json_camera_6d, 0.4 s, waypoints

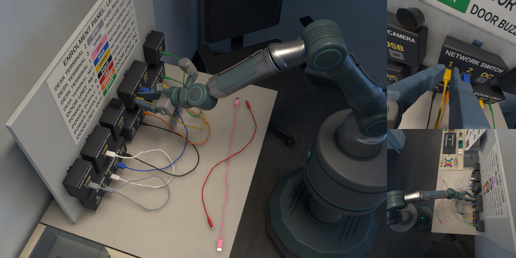R -176 -109 1376, -82 -5 57, 37 -81 46, 15. Base. Camera 1254, -1 -57 -82
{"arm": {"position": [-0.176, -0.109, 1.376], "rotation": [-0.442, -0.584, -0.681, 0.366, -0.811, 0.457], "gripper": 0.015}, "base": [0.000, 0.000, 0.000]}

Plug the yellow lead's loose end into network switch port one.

{"arm": {"position": [-0.184, -0.111, 1.377], "rotation": [-0.440, -0.583, -0.683, 0.368, -0.811, 0.455], "gripper": 0.000}, "base": [0.000, 0.000, 0.000]}
